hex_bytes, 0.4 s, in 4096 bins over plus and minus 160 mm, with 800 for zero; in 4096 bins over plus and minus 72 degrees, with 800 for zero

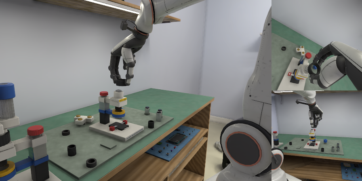R -55 124 801, -1 100 1, -68 -2 73, 43, tips 21 34 176, 33 99 178, 9 98 178, -14 61 79, -31 60 72. Base. Camera 359, 0 21 98, 100 -1 0

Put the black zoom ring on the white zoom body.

8DB7EA87C7FC7FE7D7CBA7FF8167FE8017F27FE800800800800800800800800800800800800
